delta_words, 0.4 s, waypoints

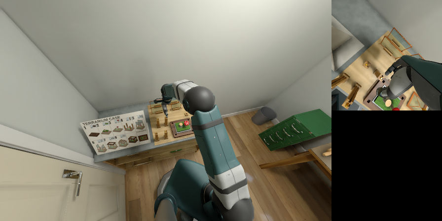R 2 734 457, 15 80 -58, -20 60 78, 27, tips 15 18 124, 15 76 125, 6 44 75. Base. Head 28 56. Camera 1756, 0 83 56, 100 0 0

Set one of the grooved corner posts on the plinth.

R down 61 tipaway 0 open 1t500500500i500500500m500500499 B500500500 E499500
